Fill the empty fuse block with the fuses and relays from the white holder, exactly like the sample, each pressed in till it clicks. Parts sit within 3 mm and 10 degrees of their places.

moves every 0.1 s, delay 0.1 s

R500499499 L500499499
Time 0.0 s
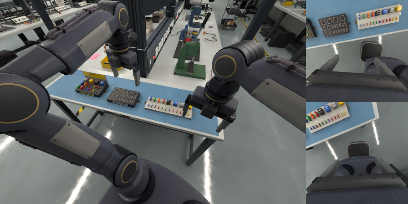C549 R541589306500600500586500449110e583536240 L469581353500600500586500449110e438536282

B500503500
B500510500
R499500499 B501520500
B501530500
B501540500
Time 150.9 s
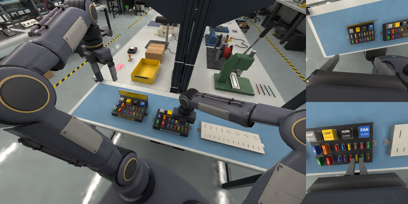C549 R537644333500600500597500474012e583555278 L444580360500600500586500449110e440535283

R536458486500500500540
R545466484500500500540
R550472482500500500540
R550479481499500500540
R547484482499500500540e515495470
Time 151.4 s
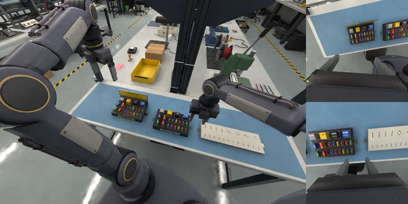C549 R556624328500600501597501475058e591546260 L444580360500600500586500449110e440535283

R537490486500500500538e512497478
R527494490500500499500e507498484
R514497494
R505499497
hold
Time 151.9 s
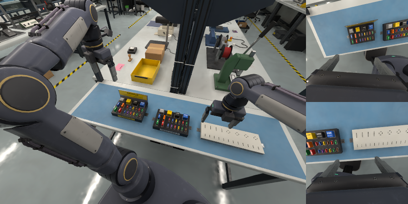C549 R573619322500600500597500475110e596544249 L443581360500600500586500449110e440535283

hold
hold
hold
R499500499
hold
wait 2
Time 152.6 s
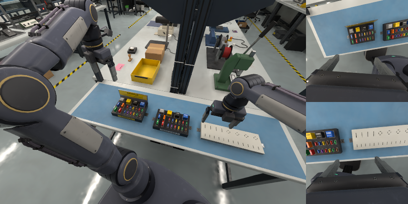C549 R573619322500600500597500475110e596544249 L444581360500600500586500449110e440535283

hold
hold
hold
hold
hold
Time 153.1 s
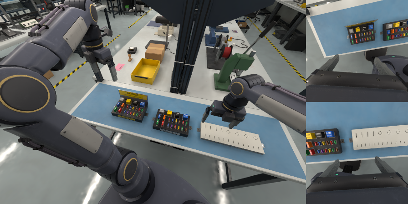C549 R573619322500600500597500475110e596544249 L444581360500600500586500449110e440535283

hold
hold
hold
hold
hold
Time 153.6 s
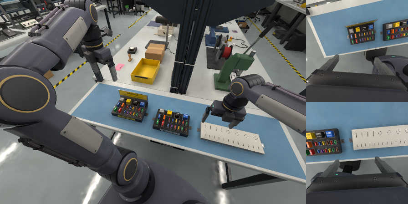C549 R573619322500600500597500475110e596544249 L444581360500600500586500449110e440535283

done
